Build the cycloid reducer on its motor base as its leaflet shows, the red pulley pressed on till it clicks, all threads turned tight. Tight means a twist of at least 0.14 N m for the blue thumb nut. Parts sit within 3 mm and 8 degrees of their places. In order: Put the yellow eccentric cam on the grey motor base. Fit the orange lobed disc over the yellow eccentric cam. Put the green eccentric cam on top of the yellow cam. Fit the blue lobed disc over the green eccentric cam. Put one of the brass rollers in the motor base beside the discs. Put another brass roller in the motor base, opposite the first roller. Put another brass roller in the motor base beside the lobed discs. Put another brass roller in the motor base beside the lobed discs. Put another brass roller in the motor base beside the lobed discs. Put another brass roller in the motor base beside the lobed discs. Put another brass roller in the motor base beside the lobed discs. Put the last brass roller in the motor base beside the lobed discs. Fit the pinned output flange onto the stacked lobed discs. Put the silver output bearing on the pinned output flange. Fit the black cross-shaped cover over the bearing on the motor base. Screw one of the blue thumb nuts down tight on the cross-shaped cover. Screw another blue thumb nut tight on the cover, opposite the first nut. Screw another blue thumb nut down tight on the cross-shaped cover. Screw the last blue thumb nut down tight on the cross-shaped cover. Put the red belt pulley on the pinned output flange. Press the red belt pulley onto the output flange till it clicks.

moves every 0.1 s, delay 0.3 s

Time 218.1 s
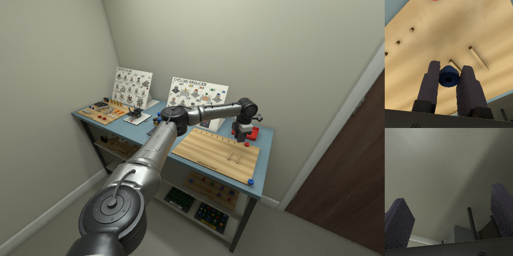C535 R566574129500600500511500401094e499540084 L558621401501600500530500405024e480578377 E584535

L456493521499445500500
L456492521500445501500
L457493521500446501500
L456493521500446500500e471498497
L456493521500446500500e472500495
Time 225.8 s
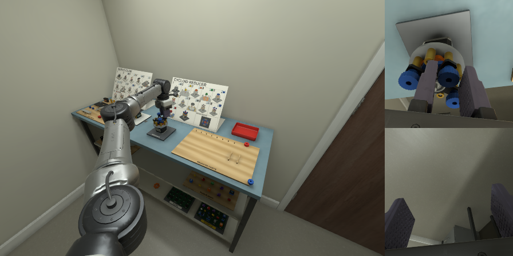C535 R566575129500600500511500401094e499540084 L459614448500600500573500431029e430573372 E584535

L500500500500441499500e500504501
L499500500500441500500
L500500500500441500500
L500500500500441500500
L500500500500441500500
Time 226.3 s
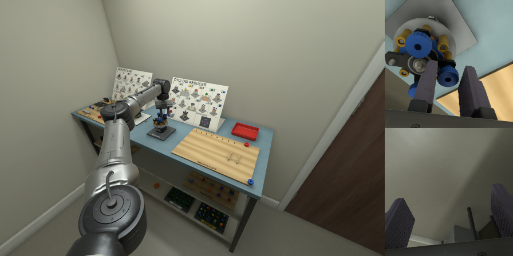C535 R566575129500600500511500401094e499540084 L459614448500600500593500536029e430573372 E584535

L500500500500441500500
L500500500500441500500
L500500500500441500492
L500500500500441500500
L500500500500449500500
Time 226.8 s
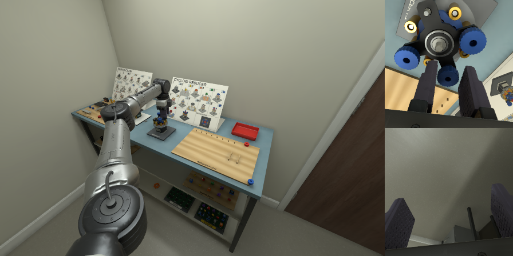C535 R566575129500600500511500401094e499540084 L459614448500600500508500600029e431573372 E584535

L500500500500491500500
L500500500500535500500
L500500500500555500500
L499500500500559500497
L499500500500559500500e500504501
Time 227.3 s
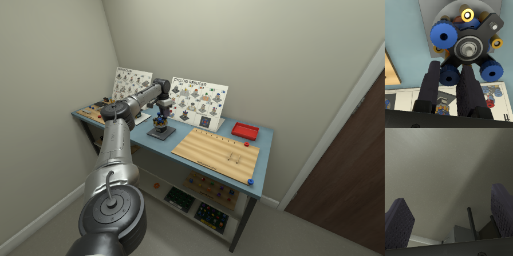C535 R566575129500600500511500401094e499540084 L459614448500600500434500575023e431572372 E584535

L499500501500560500500
L500500501500560500500
L500500501500559500500
L500500501500559500500
L500500502500559500500
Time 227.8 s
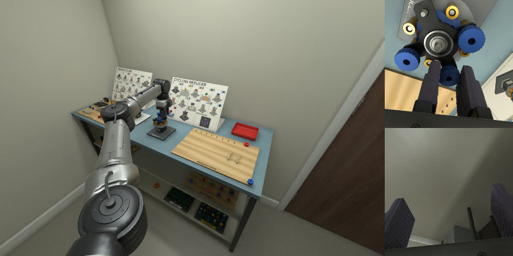C535 R566575129500600500511500401094e499540084 L459614448500600500536500593023e430573372 E584535

L500500502501559500500
L500500502501559500500
L500500502500559500500
L501500502500560500500
L501500502501559500500
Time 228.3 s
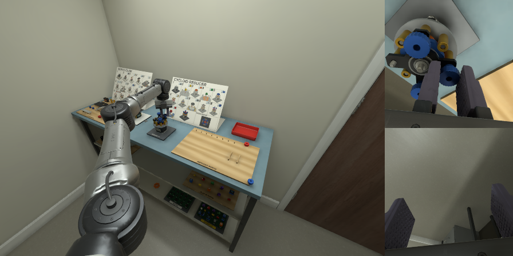C535 R566575129500600500511500401094e499540084 L459614448500600500600500497023e430573372 E584535

L501500502501559500500
L501500501500559500500
L501500501500559500500
L502500501500559500500
L501500501500559500500e501503500
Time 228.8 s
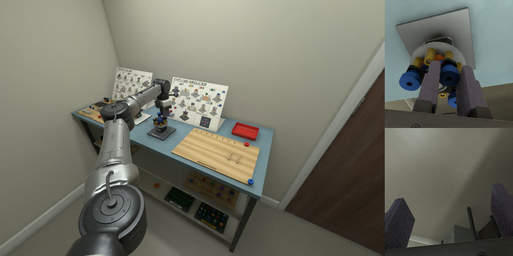C535 R566575129500600500511500401094e499540084 L458614448500600500541500409023e430572372 E584535

L501500500500560499500
L501500500500560499500
L501500500500559500500
L501500500500559500506
L501500500500559500500
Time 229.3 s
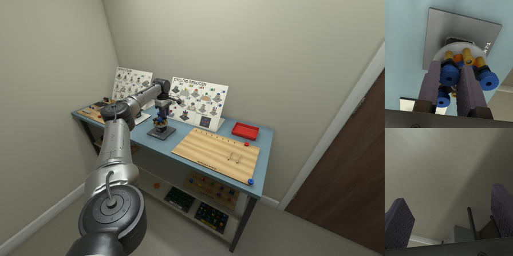C535 R566574129500600500511500401094e499540084 L458614448500600500444500417023e430573372 E584535

L501500500500551500500
L501500500500510500500
L500500500500465499500
L500500500500445500500
L499500500500441500500
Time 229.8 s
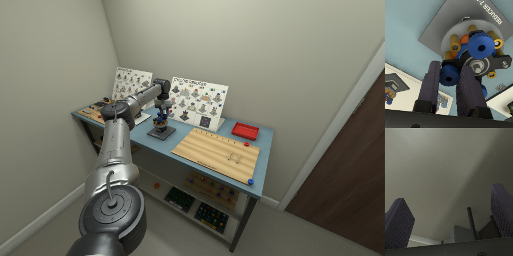C535 R566574129500600500511500401094e499540084 L459614448500600500400500509024e431572372 E584535

L500500500500441500500e499502499
L500500500500441500500
L500500500500441500500
L500500500500441500500
L500500500500441500500
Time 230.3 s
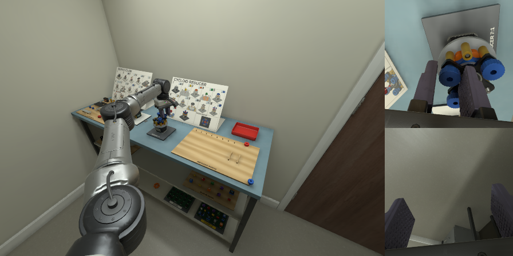C535 R566574129500600500511500401094e499540084 L459614448500600500440500420029e430572372 E584535

L500500500500441500500
L500500500500441500500
L500500500500441500500e500504500
L500500500500440500500
L500500500500441500500
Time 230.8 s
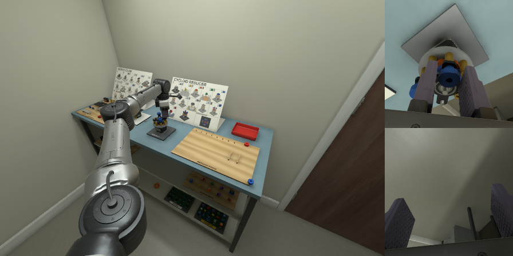C535 R566575129500600500511500401094e499540084 L459614448500600500546500411029e430572372 E584535

L500500500500441500500
L500500500500441499500
L500500500500440499500
L499500500500441500500
L500500500500442500500
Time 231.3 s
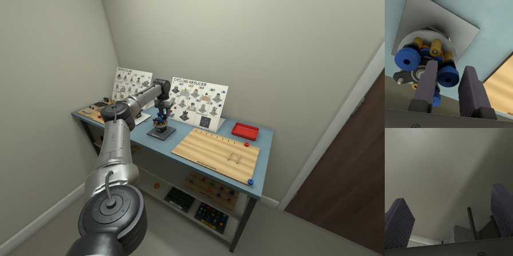C535 R566575129500600500511500401094e499540084 L459614448500600500600500503029e430573372 E584535

L500500500500441500500
L500500500500441500500
L500500500500441500500
L500500500500440500500
L500500500500441500492e500505500
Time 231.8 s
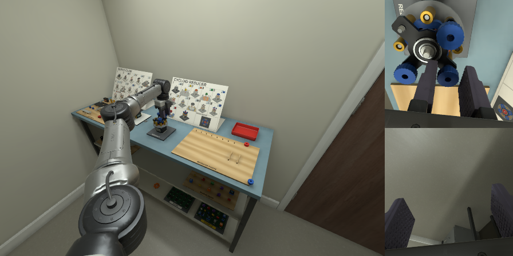C535 R566575129500600500511500401094e499540084 L459614448500600500551500586029e430573372 E584535

L500500500500441500500
L500500499500445500500
L500500499500466500500
L500500500500488500500
L500500500500498500497
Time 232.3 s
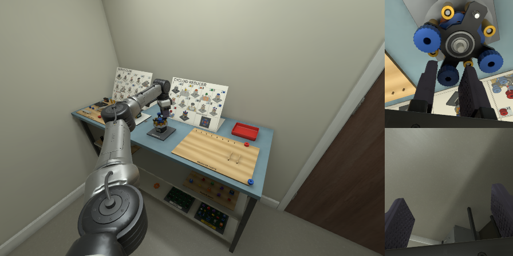C535 R566575129500600500511500401094e499540084 L459614448500600500444500583029e431574372 E584535

hold
hold
hold
L500500500500525500500
L500500500500550500500
L500500500500559500500
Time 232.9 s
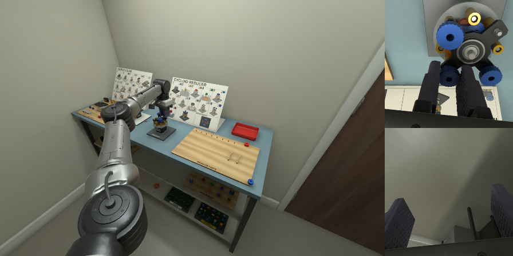C535 R566575129500600500511500401094e499540084 L459614448500600500422500562023e430574372 E584535

L500500500500559500500
L500500501500559500500
L500500501500559500500
L500500501500559500500
L500500501500559500500
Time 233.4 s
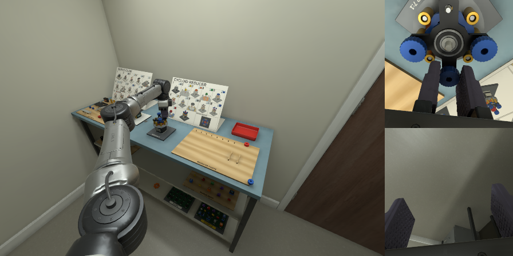C535 R566575129500600500511500401094e499540084 L459614448500600500514500599023e430573372 E584535

L500500501500559500500
L500500501500559500500
L500500501500559500500
L500500501500559500500
L501500501500559500500
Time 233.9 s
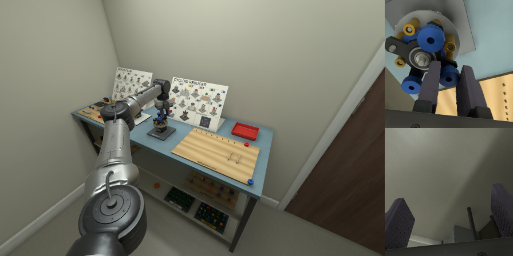C535 R566575129500600500511500401094e499540084 L459614448500600500591500541023e430573372 E584535

L501500501500559500500
L501500501500559500500e502504502
L501500501500560500500
L501500501500560500500
L501500501500559500500
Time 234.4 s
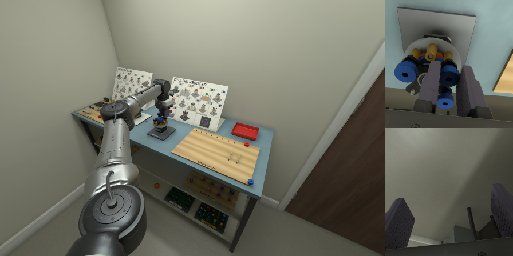C535 R566575129500600500511500401094e499540084 L459614448500600500576500436023e430572372 E584535

L501500501500559500500
L501500501500559499500
L501500500500559499500
L501500500500559500500
L501500500500560500500
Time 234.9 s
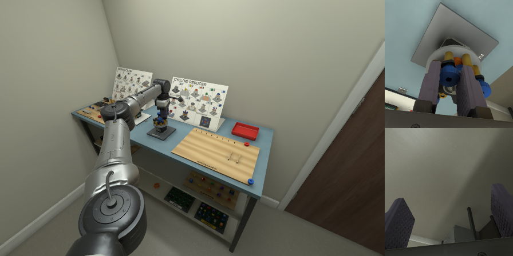C535 R566574129500600500511500401094e499540084 L458614448500600500475500403023e431573372 E584535

L501500500500560500506
L501500500500559500500
L500500500500551500500
L500500500500510499500
L500500500500465500500
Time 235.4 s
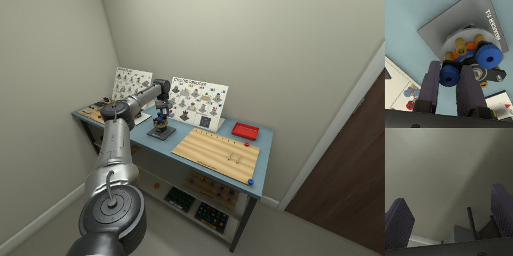C535 R566574129500600500511500401094e499540084 L459614448500600500402500481023e431572372 E584535

L500500500500444500500e499503499
L500500500500440500500
L500500500500441500500
L500500500500441500500
L500500500500441500500
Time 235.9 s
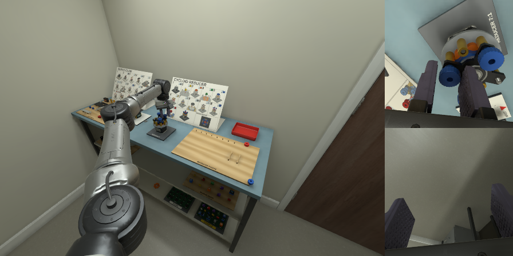C535 R566575129500600500511500401094e499540084 L459614448500600500411500454029e430573372 E584535

L500500500500441500500
L500500500500441500500
L500500501500441500500
L500500501500441500500
L500500500500441500500e500504500
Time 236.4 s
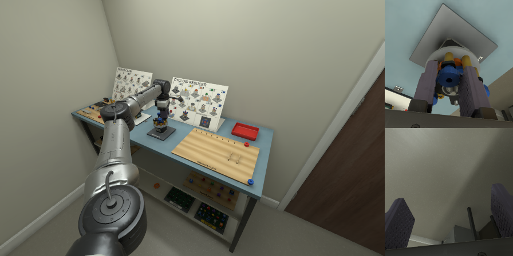C535 R566575129500600500511500401094e499540084 L459614448500600500503500400029e430573372 E584535

L500500499500441500500
L500500500500441500500
L500500500500441500500
L500500500500441500500
L499500500500440500500
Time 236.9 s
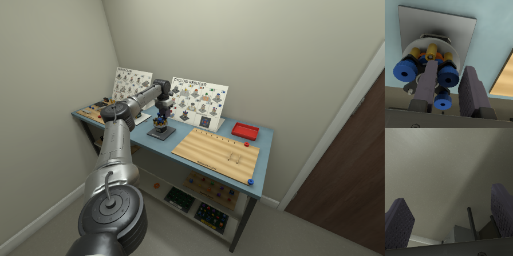C535 R566575129500600500511500401094e499540084 L459614448500600500595500470029e431573372 E584535

L500500500500441499500
L500500500500441499500
L500500500500441500500
L500499500500440500500
L500499500500441500500
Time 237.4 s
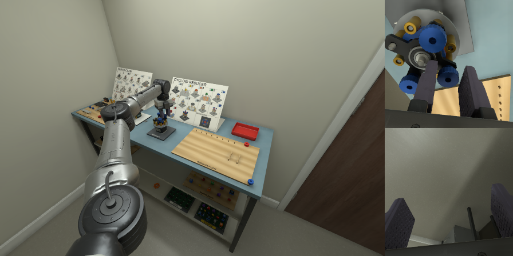C535 R566575129500600500511500401094e499540084 L459614448500600500569500572029e430573372 E584535

L500500500500441500500
L500501500500441500492e500502500
L500500499500441500500
L500500499500449500500
L500500500500491500500
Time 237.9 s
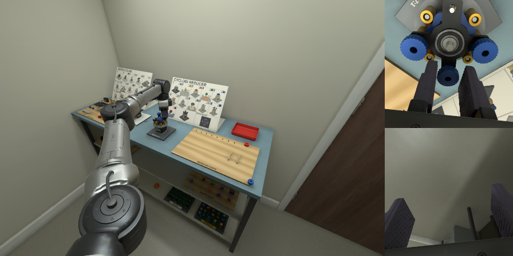C535 R566575129500600500511500401094e499540084 L459614448500600500475500597029e430573372 E584535

L500500500500535500500
L500500500500555500495
L500500500500559500500
L500500501500559500500
L500500501500559500500
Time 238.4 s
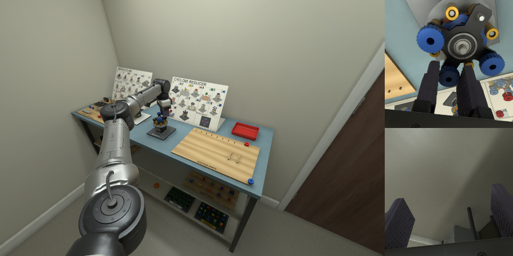C535 R566574129500600500511500401094e499539084 L459614448500600500459500591024e430572372 E584535

L500500501500560500500
L500500501500559500500
L500500501500559500500
L500500501500559500500
L500500501501559500500
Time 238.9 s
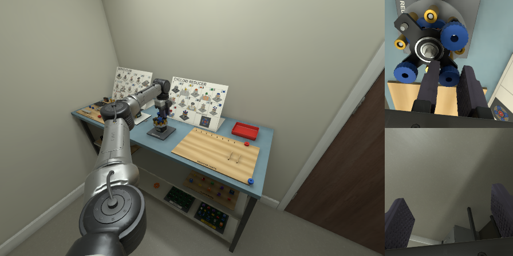C535 R566574129500600500511500401094e499539084 L459614448500600500573500568024e430572372 E584535

L500500501501559500500e499503500
L501500501500560500500
L501500501500559500500
L501500501500559500500
L501500501500560500500
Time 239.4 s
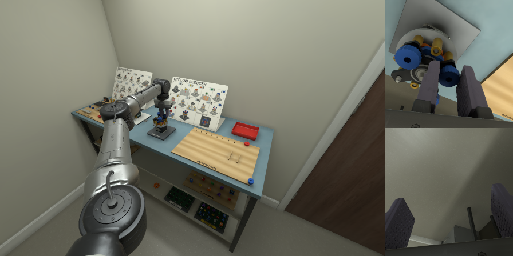C535 R566574129500600500511500401094e499539084 L458614448500600500597500475024e430572372 E584535

L501500501500559500500
L501500501500559500500
L501500501500559499500
L501500501500559499500
L501500500500559500500
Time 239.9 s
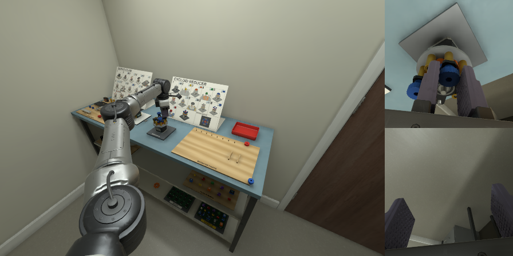C535 R566574129500600500511500401094e499539084 L458614448500600500519500402024e431572372 E584535

L501500500501559500500
L501500500500560500500
L501500500500560500510
L501500500500559499504
L500500500500555500500
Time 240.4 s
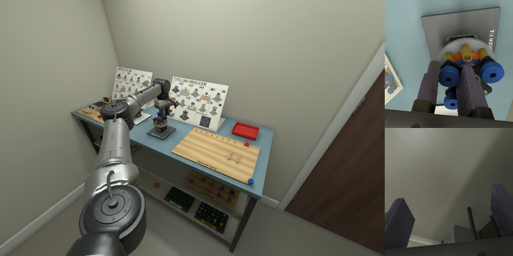C535 R566574129500600500511500401094e499539084 L459614448500600500420500440024e430572372 E584535

L500500500500534500500
L500500500500512500500
hold
hold
hold
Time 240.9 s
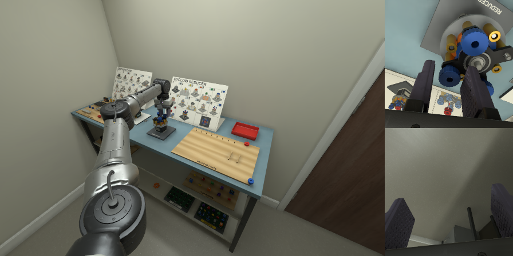C535 R566574129500600500511500401094e499539084 L459614448500600500402500522028e430571372 E584535

hold
L500500500500475500500
L500499500500450500500e500503500
L500499500500442500500
L500500500500441500500
L500501500500441500500
L500500500500441500500
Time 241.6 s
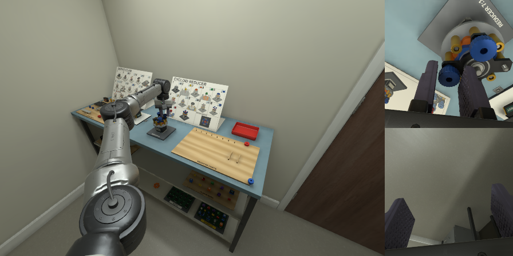C535 R566574129500600500511500401094e499539084 L459614448500600500401500485028e430572372 E584535

L500500500500441500500
L500500500500440500500
L500500500500441500500
L500500501500441500500
L500500501500441500500
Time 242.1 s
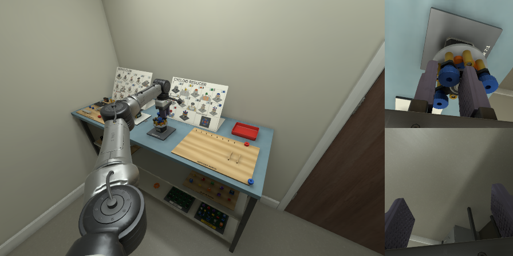C535 R566574129500600500511500401094e499540084 L459614448500600500470500405028e430572372 E584535

L500500500500441500500e499503499
L500500500500441500500
L500500500500441500500
L500500500500441500500
L500500500500441500500
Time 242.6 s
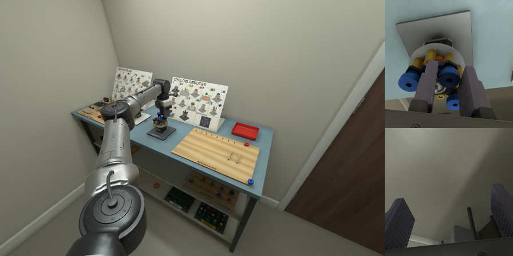C535 R566574129500600500511500401094e499539084 L459614448500600500573500432028e430573372 E584535

L500500500500442500500
L500500500500441500500
L500500500500441500500
L500500500500441500492
L500500499500441500500e499503500
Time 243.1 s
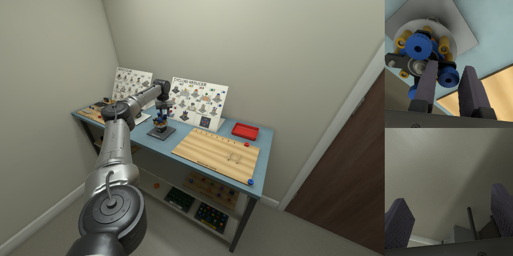C535 R566575129500600500511500401094e499540084 L459615448500600500589500546028e431573372 E584535

L500500499500448500500
L500500500501490500500
L500500501501535500500
L500500501500556500500
L500500501500560500495
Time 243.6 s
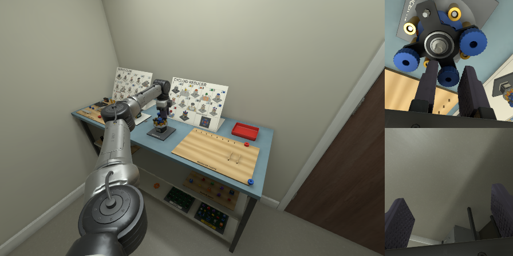C535 R566575129500600500511500401094e499540084 L459615448500600500512500599024e430573372 E584535

L500500501500560500500
L500500501500559500500
L501500501500559500500
L501500500500560500490
L501500500500559500500
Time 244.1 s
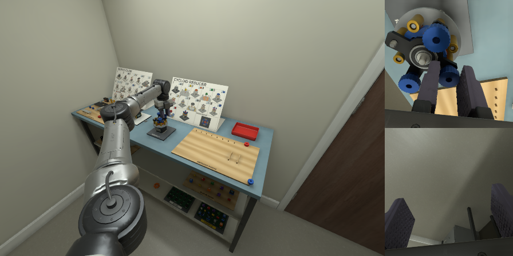C535 R566575129500600500511500401094e499540084 L458615448500600500586500551024e430573372 E584535

L500500500500555500500
L500500500500534500500
L500500500500512500500
hold
hold
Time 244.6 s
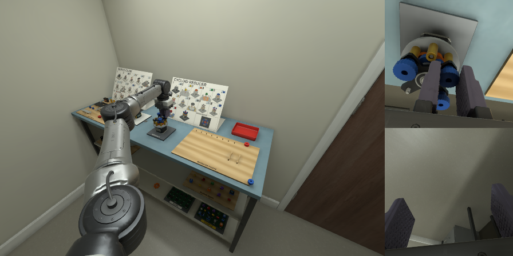C535 R566575129500600500511500401094e499540084 L459615448500600500584500446022e430572372 E584535

L500500500500524500500
L500500500500549500500e500503500
L500500500500559500500
L500499500500559500500
L500499500500559500500
